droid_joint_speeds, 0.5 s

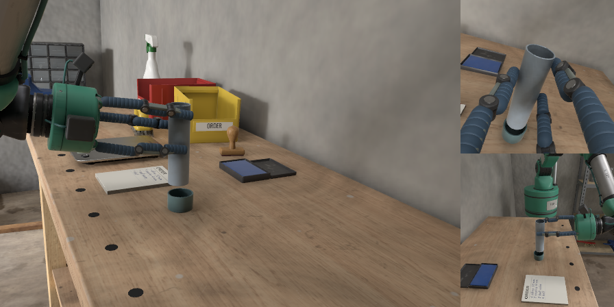R joints 25 57 13 64 -66 101 -101, 618 -575 1027, -76 -63 -16, -42 30 86, 51. Torso joints 149. Camera 350 69 1201, 25 -92 -29, -96 -28 5

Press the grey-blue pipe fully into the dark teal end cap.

[0.01, 0.03, 0.02, -0.01, 0.00, -0.02, 0.04, 0.67, 0.000]
